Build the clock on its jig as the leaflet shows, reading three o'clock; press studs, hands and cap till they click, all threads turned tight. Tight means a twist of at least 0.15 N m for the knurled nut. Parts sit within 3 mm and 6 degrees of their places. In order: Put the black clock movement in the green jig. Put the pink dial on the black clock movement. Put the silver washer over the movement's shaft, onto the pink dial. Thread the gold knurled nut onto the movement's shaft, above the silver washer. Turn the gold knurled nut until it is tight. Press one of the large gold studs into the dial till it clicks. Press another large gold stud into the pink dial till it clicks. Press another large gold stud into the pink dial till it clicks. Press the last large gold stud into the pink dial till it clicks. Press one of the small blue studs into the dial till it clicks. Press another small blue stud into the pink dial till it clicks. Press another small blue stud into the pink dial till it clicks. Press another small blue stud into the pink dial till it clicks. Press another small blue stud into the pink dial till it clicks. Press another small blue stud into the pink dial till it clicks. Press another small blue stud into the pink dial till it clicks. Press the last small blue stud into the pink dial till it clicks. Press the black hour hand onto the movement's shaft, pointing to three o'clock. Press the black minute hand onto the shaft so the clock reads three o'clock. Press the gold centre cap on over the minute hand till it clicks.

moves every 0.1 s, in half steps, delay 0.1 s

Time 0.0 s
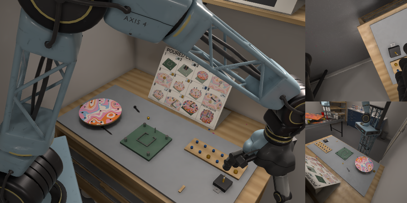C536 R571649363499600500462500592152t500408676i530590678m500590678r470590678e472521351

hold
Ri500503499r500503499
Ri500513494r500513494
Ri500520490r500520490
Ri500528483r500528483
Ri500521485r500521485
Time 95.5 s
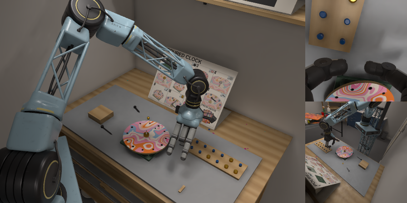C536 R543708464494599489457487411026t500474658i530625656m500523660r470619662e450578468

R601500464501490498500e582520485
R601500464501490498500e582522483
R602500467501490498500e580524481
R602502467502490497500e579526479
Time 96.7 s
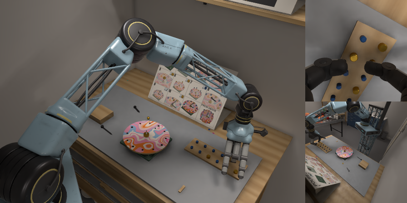C536 R589714449496599489471488405026t500474658i530625656m500523660r470619662e488593460

R499516502t500502500m500499500r500506495
R499532502t500501500m500499500
R497538501t500504499i500497503m500494498r500503497
R499528502t500501500i500499500m500499500r500503497
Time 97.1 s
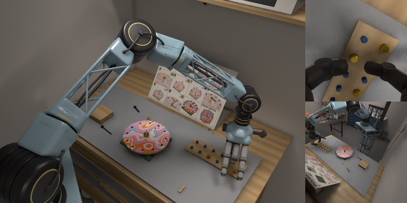C536 R588717449496599489470489405024t500475658i530625656m500523660r470622659e489594460

Rm500499500r500502498
R500506500t500505498i500498502m500492497r500501499
Rt500501500i500503497m500500501r500503497
Rt500502500m500498500
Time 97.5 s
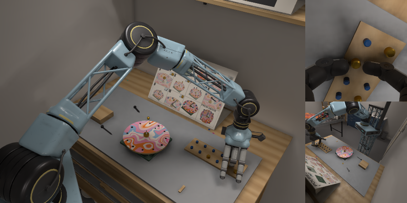C536 R588721449497599489470489405019t500477657i530620661m500519659r470621660e490596460

Rt500500501i500504496m500501502
Rt500503501m500496501
Rt500505500
Rt500505500m500495500
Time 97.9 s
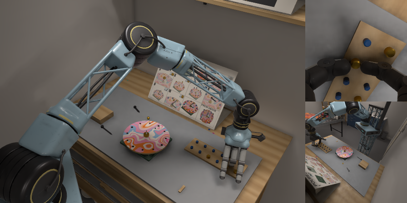C536 R588721449497599489470489405013t500480658i530620661m500516660r470620661e490596460

Rt500505500m500495500
Rt500501499m500496498
R500498500t500502498i500502498m500495497r500502498
R498486499t500503497i500501499m500493496r500501499
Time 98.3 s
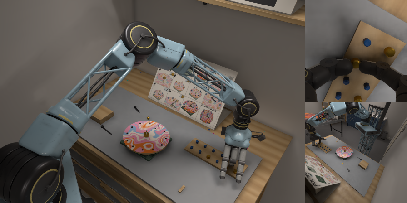C536 R588721449497599489471489405009t500482658i530620661m500515661r470620661e489596460

R497468501500498500500t500504498i500500499r500500499e488482499
R488450504500494500500t500505498i500500499m500493497r500500499e476468500
R473440511500490500500i500501499m500492496r500501499e462456503
R447440522502484501500t500506497i500502498m500491495r500502499e441444506
